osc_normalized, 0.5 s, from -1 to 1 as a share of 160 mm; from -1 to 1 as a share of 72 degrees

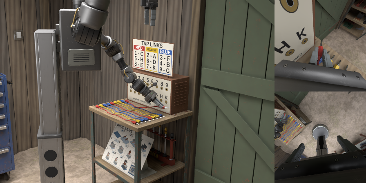R 379 -77 1444, 0 0 -100, 0 -100 0, 110. L 590 375 871, 70 -33 -63, -49 -87 -8, 15. Base. Camera 0 -1576 1510, 20 94 -26, 98 -21 2

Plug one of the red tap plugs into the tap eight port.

[0.000, 0.000, 0.000, 0.000, 0.000, 0.000, -1.00, -0.336, -0.056, 0.378, -0.048, 0.013, 0.393, 1.00, 0.000, 0.000, 0.000]
